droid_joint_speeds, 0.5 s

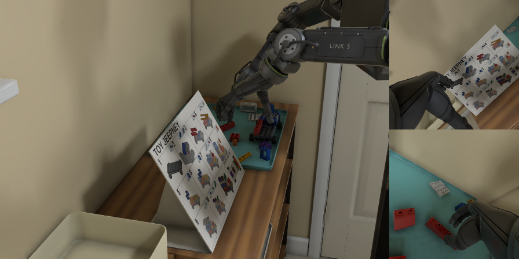R joints 33 68 -77 103 17 -66 113, 419 -405 828, 0 0 -100, 64 -77 0, 23, tips 13 21 104, 20 57 105, 5 57 105, -8 34 55, -18 33 50. L joints 119 74 -121 122 78 -49 28, 483 258 1119, 0 0 -100, -91 42 0, 81, tips 13 10 103, 18 -89 104, 3 -90 105, -11 -90 102, -24 -88 86. Torso joints 830. Base. Camera 721 1302 1570, -10 -91 -41, -99 11 -1

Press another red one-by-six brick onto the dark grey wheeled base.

[-0.03, -0.03, -0.01, -0.06, -0.04, 0.04, 0.03, 0.71, 0.000, 0.000, 0.000, 0.000, 0.000, 0.000, 0.000, 0.000, 0.000, 0.000, 0.000, 0.000, 0.000, 0.000, 0.000, 0.00, 0.00, 0.00, 0.00, 0.00, 0.00, 0.00, 0.00, 0.000, 0.000, 0.000, 0.000, 0.000, 0.000, 0.000, 0.000, 0.000, 0.000, 0.000, 0.000, 0.000, 0.000, 0.000, 0.000, 0.000, 0.000, 0.000]
